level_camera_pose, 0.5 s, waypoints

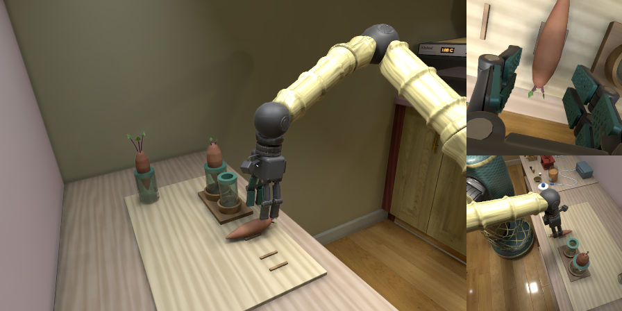R 44 446 691, -14 99 -7, -43 0 90, 61. Camera 532, -3 39 92, 100 7 0
R511611423486599493457500590061

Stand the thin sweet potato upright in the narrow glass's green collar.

R509623422486599493458500591056
